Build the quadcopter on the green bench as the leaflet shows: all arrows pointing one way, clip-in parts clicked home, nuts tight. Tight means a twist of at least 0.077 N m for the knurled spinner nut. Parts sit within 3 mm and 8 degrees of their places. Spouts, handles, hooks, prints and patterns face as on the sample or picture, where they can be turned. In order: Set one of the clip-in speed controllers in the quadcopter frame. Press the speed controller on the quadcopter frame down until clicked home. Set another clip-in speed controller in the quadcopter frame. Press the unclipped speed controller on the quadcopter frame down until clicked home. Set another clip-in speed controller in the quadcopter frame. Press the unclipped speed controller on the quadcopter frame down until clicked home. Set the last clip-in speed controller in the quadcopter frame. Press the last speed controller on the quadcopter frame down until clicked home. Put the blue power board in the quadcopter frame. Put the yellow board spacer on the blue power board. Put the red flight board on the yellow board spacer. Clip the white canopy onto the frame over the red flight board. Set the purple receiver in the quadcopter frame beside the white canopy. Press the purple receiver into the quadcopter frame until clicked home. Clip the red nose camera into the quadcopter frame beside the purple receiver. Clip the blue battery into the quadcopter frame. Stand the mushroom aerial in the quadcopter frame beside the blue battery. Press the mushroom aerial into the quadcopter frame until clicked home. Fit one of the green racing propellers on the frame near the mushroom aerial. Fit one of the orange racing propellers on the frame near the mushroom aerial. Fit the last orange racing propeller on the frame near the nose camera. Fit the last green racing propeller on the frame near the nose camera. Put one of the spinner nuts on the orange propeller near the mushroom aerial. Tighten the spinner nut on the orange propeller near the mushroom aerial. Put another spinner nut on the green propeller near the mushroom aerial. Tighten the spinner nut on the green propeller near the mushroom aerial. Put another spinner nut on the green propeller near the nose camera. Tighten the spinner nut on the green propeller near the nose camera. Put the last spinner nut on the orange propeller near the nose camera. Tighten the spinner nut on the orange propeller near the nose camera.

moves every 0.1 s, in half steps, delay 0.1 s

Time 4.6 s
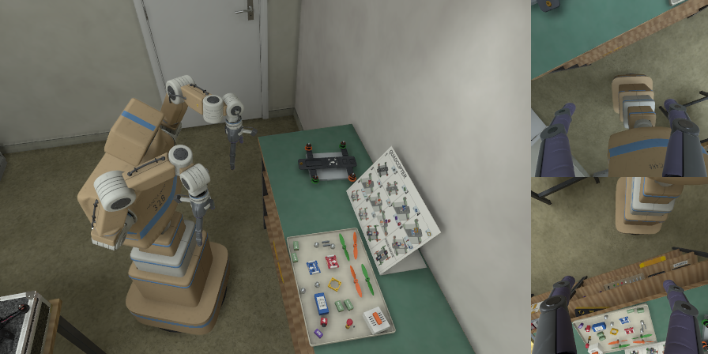C549 R454754418500600500518500598126t500426646i500574647e398693405 L475753501500600500482500402126t500575646i500426647e425696529

R497498501 L497498501
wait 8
Rt500501500i500499500
Rt500512500i500488500
hold
Rt500510499i500490499
Rt500507499i500490499
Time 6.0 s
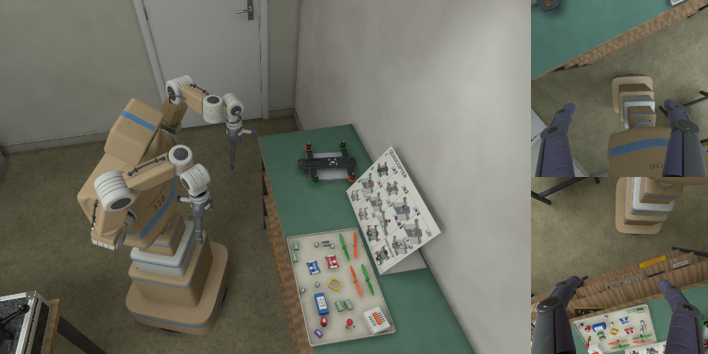C549 R454754418500600500518500598111t500436647i500564647e398693405 L475753500500600500482500402126t500575646i500426647e425696529

Rt500506500i500489500
Rt500505500i500488500
Rt500506500i500488500
Rt500507500i500488500
R496496502t500508500i500488500
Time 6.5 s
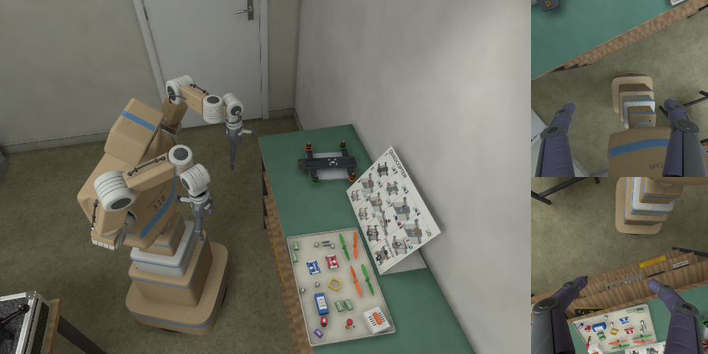C549 R454754418500600500518500598085t500446646i500547647e398693405 L475753500500600500482500402126t500575646i500426647e425696529

R495496504t500508500i500488500
Rt500508500i500488500
Rt500508500i500488500
R497498501t500509500i500489500
Rt500512500i500495500
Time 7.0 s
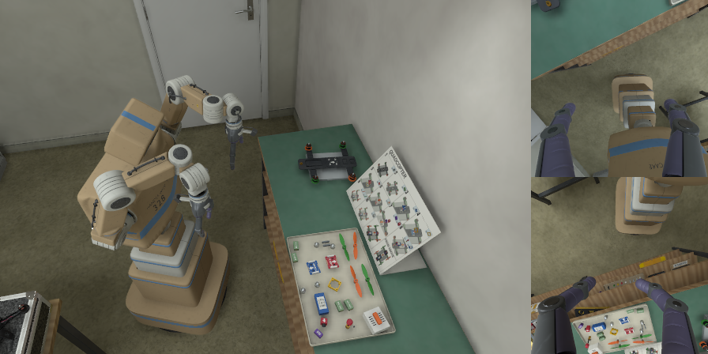C549 R453753418500600500518500598055t500458646i500530647e398693405 L475753500500600500482500402126t500575646i500426647e425696529

Rt500512500i500496500 L496500502
R497500501t500512500
Rt500503499i500492498e502494492 Le510496506
Rt500512496i500478492e504490486 Le516490509
Rt500504499i500495499e506488482 L499498502e518488513
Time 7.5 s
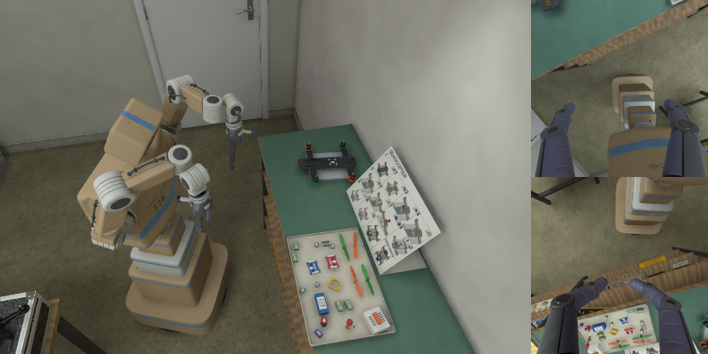C549 R453754418500600500518500598030t500474646i500521646e398693404 L475753501500600500481500402126t500575646i500426647e425696530

Rt500512497i500489496e509488480 L499500502e519488516
Rt500497502i500513504e510486478 Le523484520
Re513484475 Le526482522
Re515484474 Le528480523
R497500501i500505501e515482474 Le527480525
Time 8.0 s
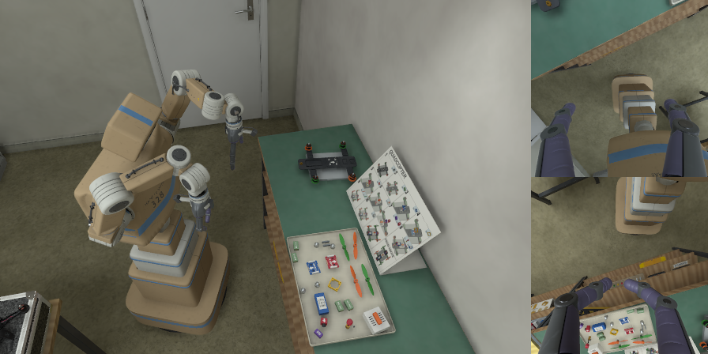C549 R453754418500600500518500598021t500480645i500517645e399689399 L475753501500600500482500402126t500575646i500426647e430692535

Re515480474 Le528478523
Re517478475 Le528478523
Re517478475 Le529476522
Re518476478 Le527478521
Re518476481 Le527478518
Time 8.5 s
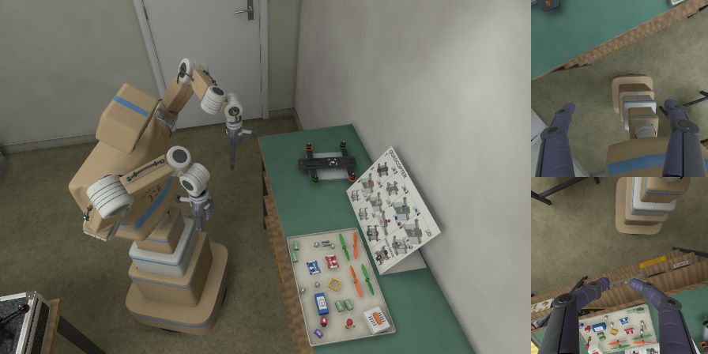C549 R453754418500600500518500598028t500477646i500522646e402683392 L475753501500600500482500402126t500575646i500426647e436685542

Re517478482 Le526478515
Re519476483 Le525478513
Re518478485 Le523478511
Re519478488 Le523478509
Re519476488 Le521478508
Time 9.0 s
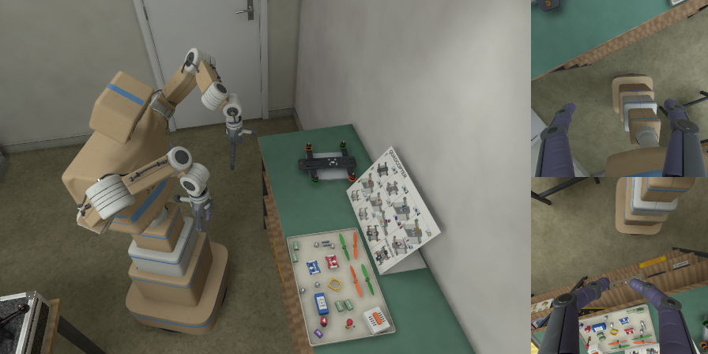C549 R453754418500600500518500598028t500477646i500522646e406676387 L475753501500600500482500402126t500575646i500426647e443679546

Re519478491 Le520480505
Re518478492 Le520480505
Re518478492 Le520480502
R497496501e520478493 Le518478501
Re519478495 Le518480501
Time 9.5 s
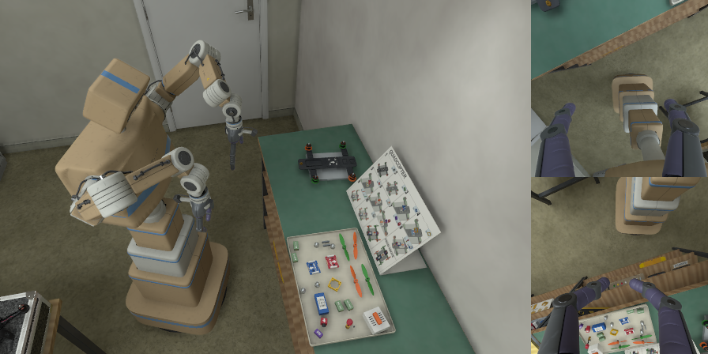C549 R453754418500600500518500598028t500477646i500522646e410670384 L475753501500600500481500402126t500575646i500426647e447673548

Re518480497 Le518482501
Re518480497 Le517482498
Re520480498 Le517482498
Re520480498 L497496501e515482497
R497496501e516484500 Le514486496
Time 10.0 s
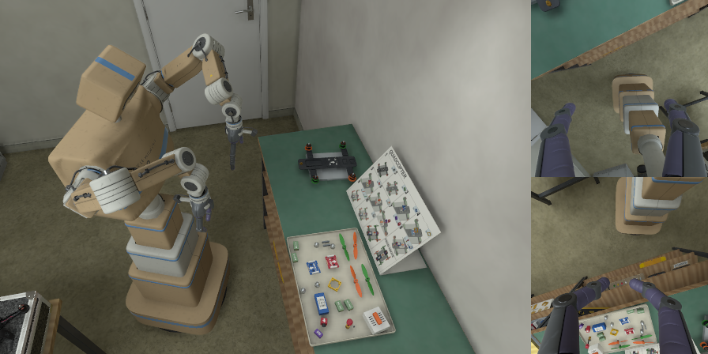C549 R453754418500600500518500598028t500477646i500522646e414664382 L475753501500600500482500402126t500575646i500426647e452667549

Re513488501 Le511490497
Re511492502 Le508492498
Re509494501 L497496501e506492497
Le505494496
hold
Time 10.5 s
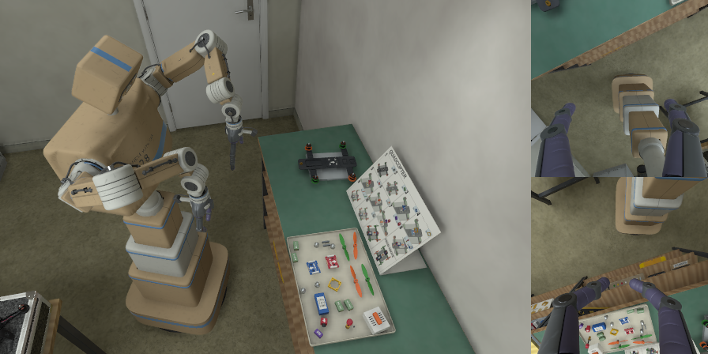C549 R453754418500600500518500598028t500477646i500522646e417660382 L475753501500600500482500402126t500575646i500426647e454664549

R497496501498498499500
hold
hold
B501500501
B503501507
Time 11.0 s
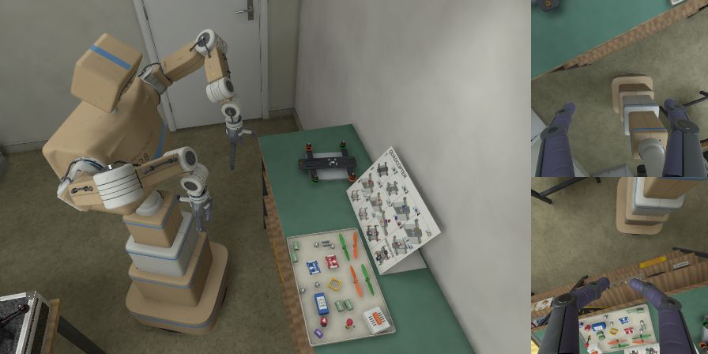C549 R453754418500600500517500598028t500477646i500522646e418660382 L475753501500600500482500402126t500575646i500426647e454664548

B506503516
B509504526
B513506535
B517507543
B520509552
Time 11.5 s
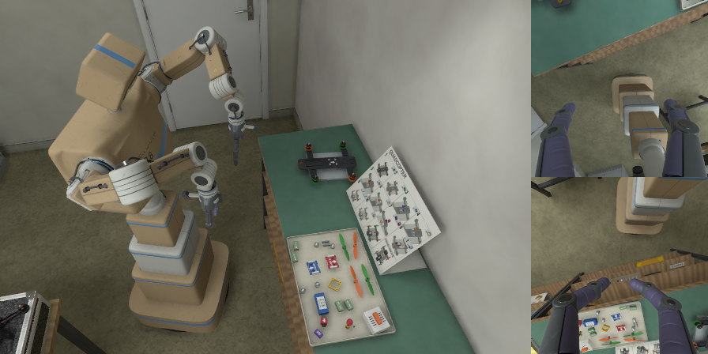C549 R461754424500600500510500599028t500477646i500522646e429660386 L477753508500600500488500401126t500575646i500426647e454664555

B523510559
B525512566
B527513572
B529514577
B530515579
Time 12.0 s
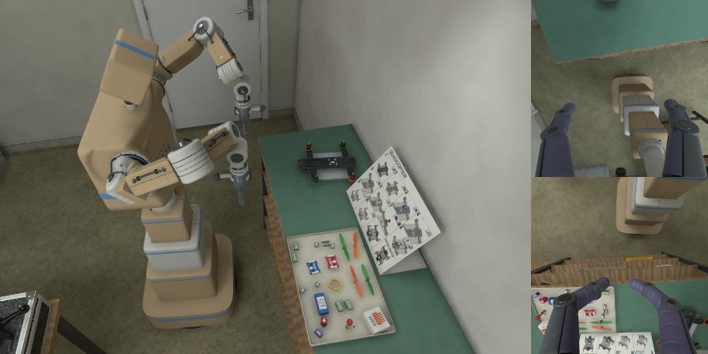C549 R485754449500600500488500599028t500477646i500522646e461660405 L482753534500600500511500401126t500575646i500426647e448664575

B531516583
B532516585
B532515586
B532515585
B531515583
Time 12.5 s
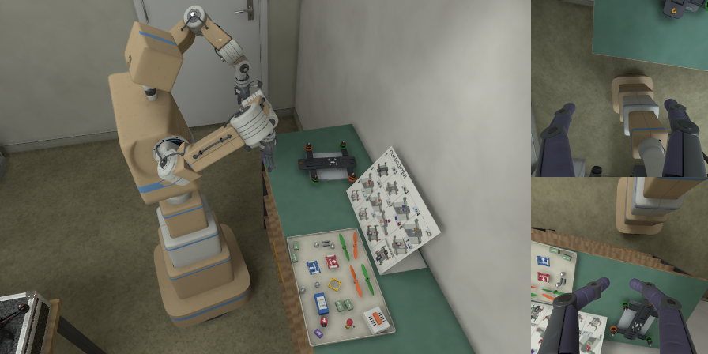C549 R507754489500600500459500591028t500477646i500522646e497660440 L479753570500600500540500408126t500575646i500426647e435664598

B529515578
B529514576
B526512568
B524511563
B522511558
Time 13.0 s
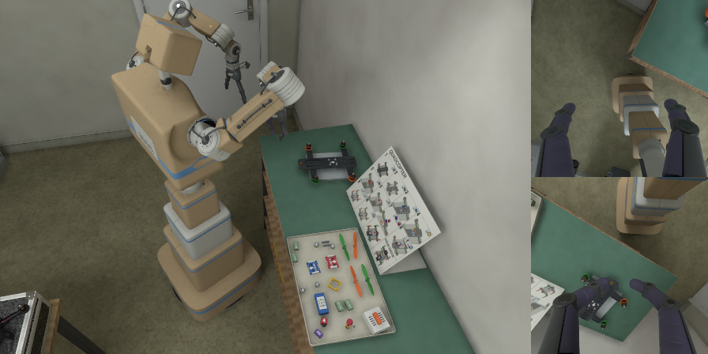C549 R516754532500600499436501576028t500477646i500522646e520660481 L466753602500600500564500423126t500575646i500426647e416664616

B518509549
B515507539
B512505531
B508503522
B505502513
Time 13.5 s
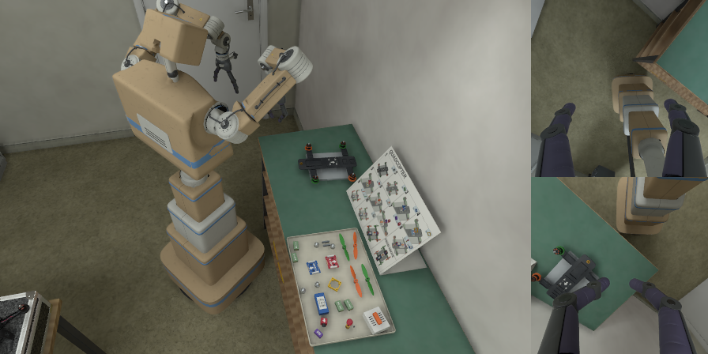C549 R515753558500600500423501564028t500477646i500522646e528660509 L454753618500600500576500435126t500575646i500426647e402663624

hold
hold
hold
hold
hold
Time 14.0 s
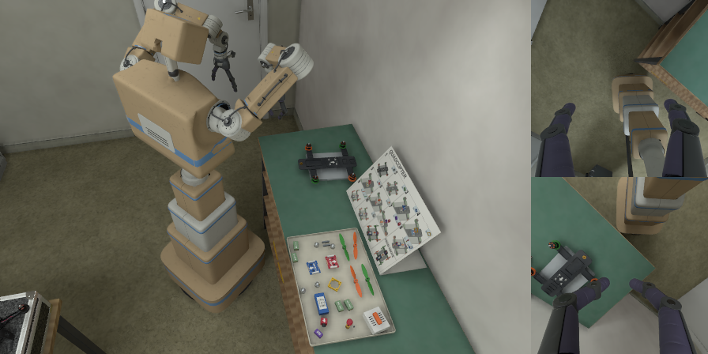C549 R514753561500600500422500563028t500477646i500522646e529660513 L452753620500600500577500436126t500575646i500426647e400664625

R500510493t500502500i500498500
R504526486500498500500t500506498i500490497
R507546476500496500500t500502500i500498500
R509560468500494500500t500508498i500488496
R513576459500490500500t500498501i500502501
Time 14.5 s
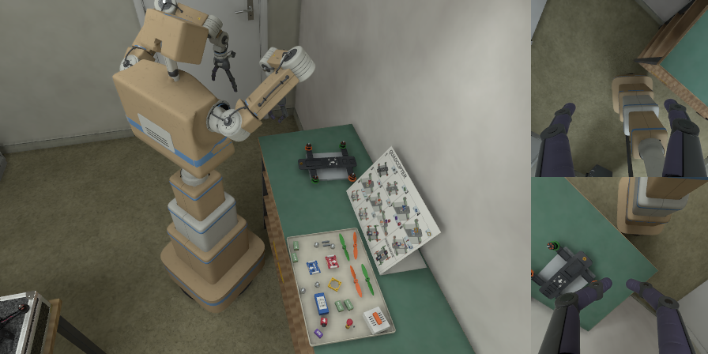C549 R515759559500600500421501562019t500481645i500517645e531663512 L452753620500600500577500436126t500575646i500426647e401664625

R514586453502488501500i500504501e548572486
R518588446502486501500i500506503e551586477
R521586441500486500500e545584471
R522582434500486500500e541586459
R524576428501484498500e539588442
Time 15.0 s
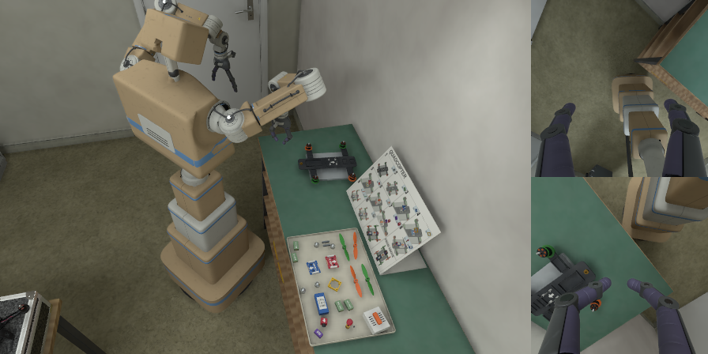C549 R520782546499600500415500553023t500480646i500519647e543681507 L453753620500600500577500436126t500575646i500426647e400664625

R527566419501484498500e533584420
R531552412501484498500e523564409
R533536405500484500500e512546400
R536528400498484499500e506538383
R535524398498484499500
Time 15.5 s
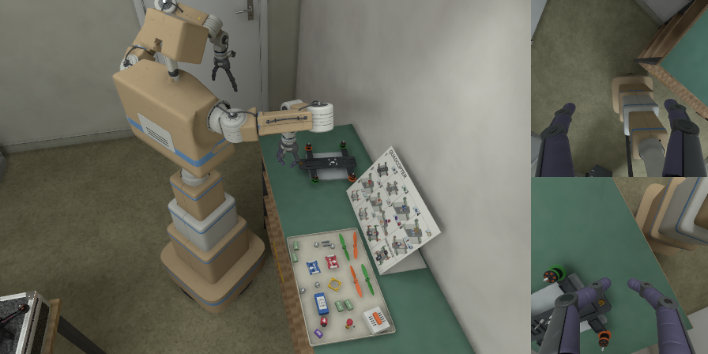C549 R529798525500600500408499540023t500480646i500519647e550699485 L453752620500600500577500436126t500575646i500426647e401663625

R534518399501484498500
R533518397501484498500
R529516396500484500500
R520514396498484499500
R513512392498484499500
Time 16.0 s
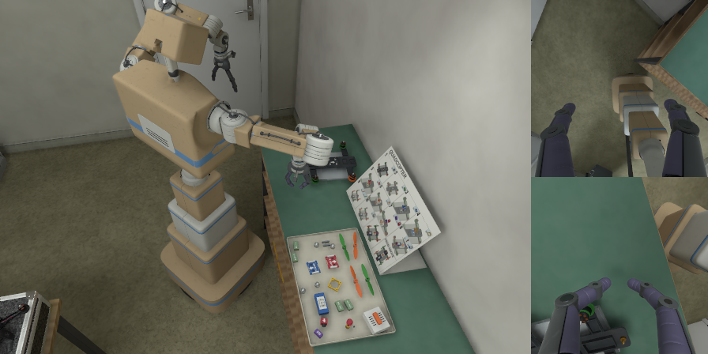C549 R538804498500600500404499526023t500480646i500519647e544705453 L453753620500600500577500436126t500575646i500426647e400664625

R503510393498484499500
R494510392500484500500
R488508391501484498500
R482506392499484497500
R480504396498484499500
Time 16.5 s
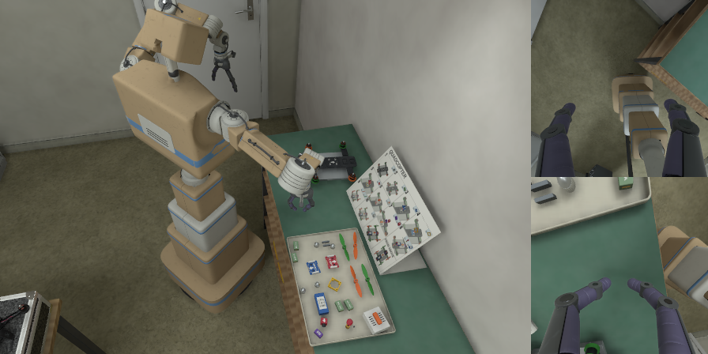C549 R539808469500600501401500513023t500480646i500519647e524706427 L453753620500600500577500436126t500575646i500426647e400664625

R481504398500486500500
R482502408500488500500
R485502419498488499500e445490475
R488506435498492499500e459498483
R490510450500494500500
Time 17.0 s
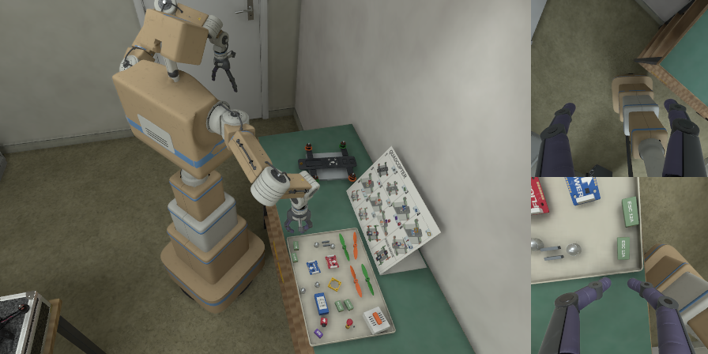C549 R535809444500600500400500500023t500480646i500519647e506703416 L453753620500600500577500436126t500575646i500426647e401664625

R493512468
R494512483
R496506495
R497500498
hold
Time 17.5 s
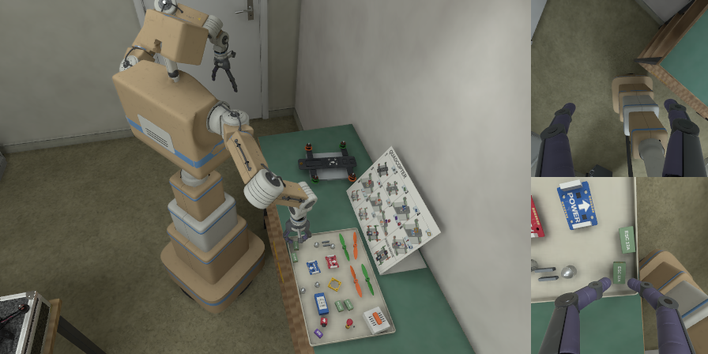C549 R534813436500600500400500498023t500480646i500519647e502703414 L453753620500600500577500436126t500575646i500426647e401664625

hold
hold
R497498501
R498496503
hold
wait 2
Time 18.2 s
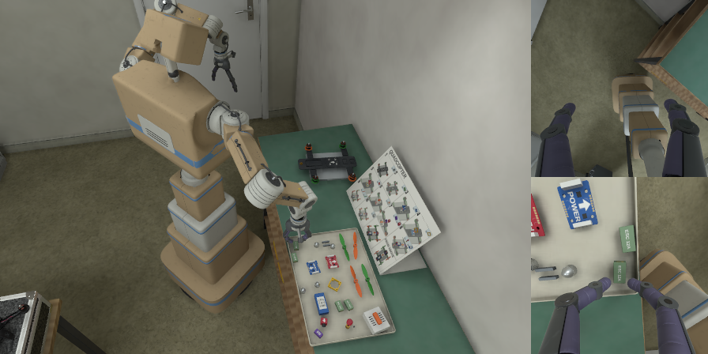C549 R534813437500600500400500498023t500480646i500519647e502703414 L453753620500600500577500436126t500575646i500426647e401664625

R498496499500504500500
R498494499500508500500
R498494499500518500500
R496494500500528500500
R497494501501540498500
R497496501499552497500e489512496
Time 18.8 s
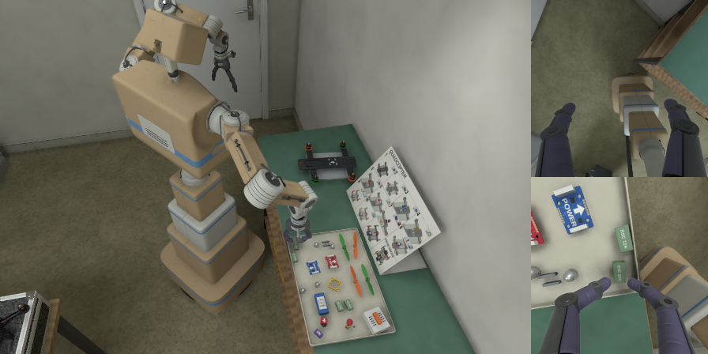C549 R534812436500600500400500510023t500480646i500519647e502703414 L453753620500600500577500436126t500575646i500426647e401664625

R498496499500562500500
R498496499500566500500
R498496499500570500500e492514498
R497496501500570500500
R497496501500570500500
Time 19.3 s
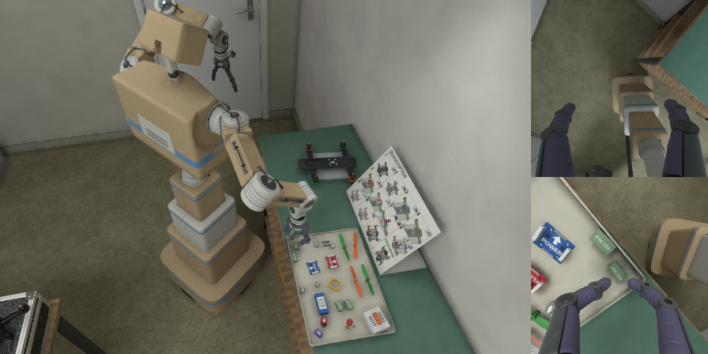C549 R534812436500600500421500561023t500480646i500519647e499706413 L453753620500600500577500436126t500575646i500426647e401664625

R497496501500570500500e491518499
R497496498500568500500
R497496498500570500500
R498498499500570500500
R498496499500570500500e495518501
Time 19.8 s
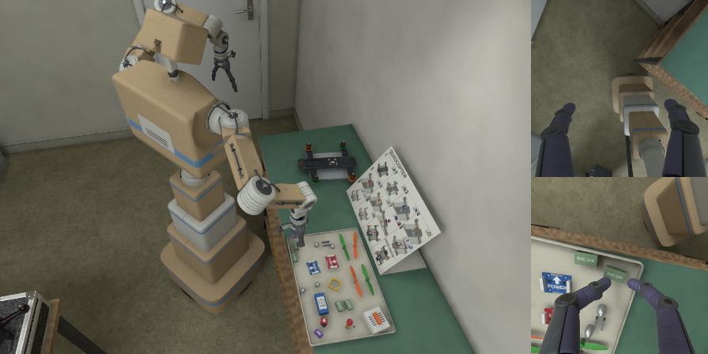C549 R534811436500600500472500596023t500480646i500519647e497710413 L453753620500600500577500436126t500575646i500426647e401664625

R498496499500568500500
R497496501500568500500
R497496501500570500500
R497496501500570500500e495518501
R498498499500570500500
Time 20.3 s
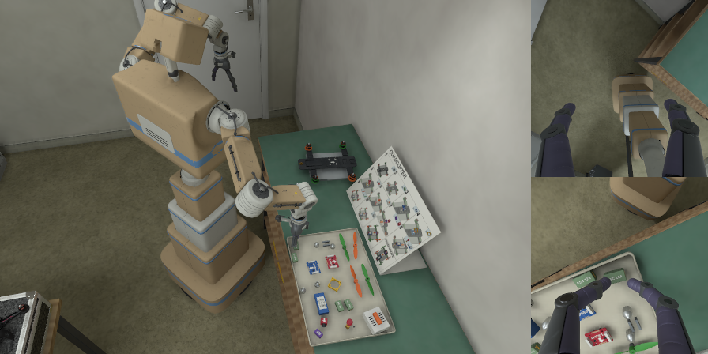C549 R534811436500600500534500594023t500480646i500519647e495713413 L453753620500600500577500436126t500575646i500426647e401664625

R498498499500570500500e506498501
R497498498500570500500
R496498500500570500500
R497498501500568500500
R498498499500566500500e509492501
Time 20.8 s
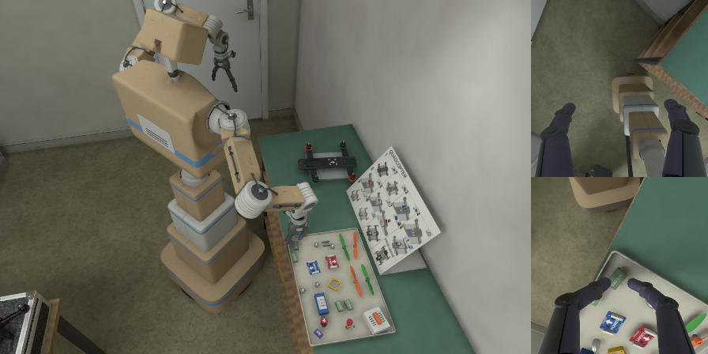C549 R534811436500600500583500555023t500480646i500519647e494715413 L453753620500600500577500436126t500575646i500426647e401664625

R498498499500556500500
R497498501500548500500
R497496501500536500500
R497498498500524500500
R498500499500514500500
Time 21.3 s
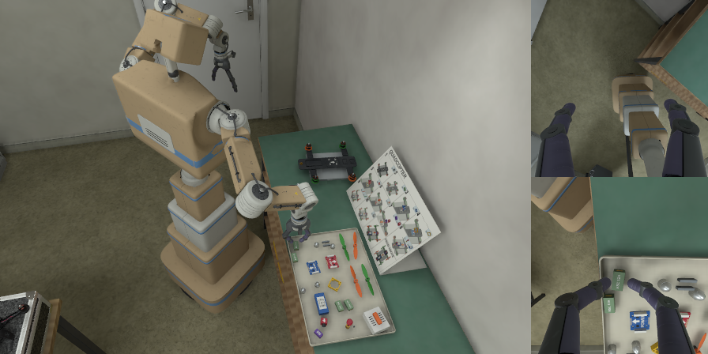C549 R534812436499600500599501511023t500480646i500519647e495714413 L453753620500600500577500436126t500575646i500426647e401664625

R498500499
hold
hold
R497502494
R497508489
